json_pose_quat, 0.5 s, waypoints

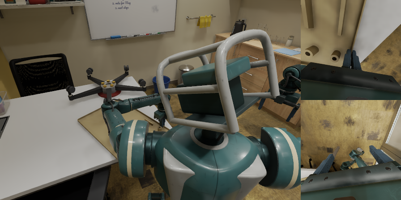R 368 -401 232, 1 0 -100, -70 -72 -1, 110. L 475 130 17, 0 1 -100, 78 -63 -1, 4. Base. Camera -311 128 733, 83 8 -56, 9 -100 -1
{"right": {"position": [0.368, -0.401, 0.232], "rotation": [0.001, -0.927, 0.376, -0.005], "gripper": 0.110}, "left": {"position": [0.475, 0.130, 0.017], "rotation": [0.004, -0.902, -0.432, 0.000], "gripper": 0.004}, "base": [0.000, 0.000, 0.000]}

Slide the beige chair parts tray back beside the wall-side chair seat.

{"right": {"rotation": [0.001, -0.929, 0.369, -0.004]}, "left": {"position": [0.471, 0.144, 0.017], "rotation": [0.003, -0.902, -0.433, -0.001], "gripper": 0.000}, "base": [0.000, 0.001, 0.000]}
